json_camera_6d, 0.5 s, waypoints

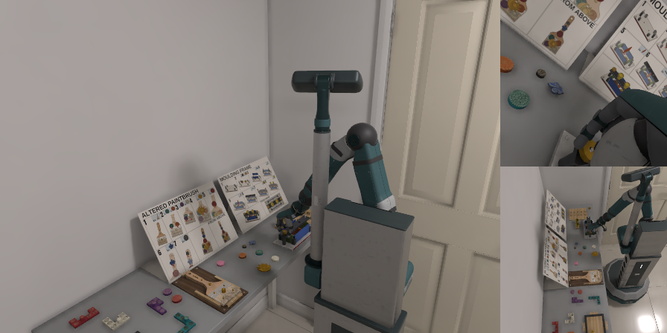R 153 296 1526, 3 94 33, -66 -22 72, 12, tips 15 25 125, 18 62 124, 6 43 74. Base. Camera 870, -3 -94 -33
{"arm": {"position": [0.153, 0.296, 1.526], "rotation": [-0.749, 0.238, -0.618, -0.662, -0.225, 0.715], "gripper": 0.012, "thumb": [0.015, 0.025, 0.125], "index": [0.018, 0.062, 0.124], "middle": [0.006, 0.043, 0.074]}, "base": [0.000, 0.000, 0.000]}

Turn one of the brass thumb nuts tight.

{"arm": {"position": [0.150, 0.294, 1.528], "rotation": [-0.751, 0.237, -0.617, -0.660, -0.228, 0.716], "gripper": 0.023, "thumb": [0.015, 0.025, 0.125], "index": [0.004, 0.083, 0.125], "middle": [0.006, 0.044, 0.073]}, "base": [0.000, 0.000, 0.001]}
